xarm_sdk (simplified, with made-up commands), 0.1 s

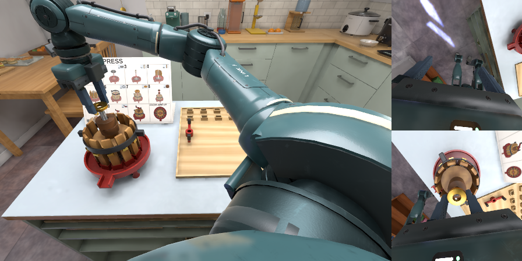R 551 -193 256, 0 0 -100, 45 -89 0, 43. L 413 225 341, 0 0 -100, 0 -100 0, 110. Base. Head -50 41. Camera 84 -64 507, 49 -58 -66, -76 -65 0
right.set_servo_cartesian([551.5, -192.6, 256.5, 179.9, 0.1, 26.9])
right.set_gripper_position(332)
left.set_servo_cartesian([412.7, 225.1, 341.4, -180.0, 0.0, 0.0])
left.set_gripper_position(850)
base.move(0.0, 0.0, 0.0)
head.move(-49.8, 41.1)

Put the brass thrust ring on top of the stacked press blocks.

right.set_servo_cartesian([550.6, -193.3, 252.4, 180.1, -0.4, 26.9])
right.set_gripper_position(256)
left.set_servo_cartesian([412.8, 225.4, 341.5, -180.0, 0.0, 0.0])
base.move(-0.1, -0.1, 0.0)
head.move(-49.7, 41.1)
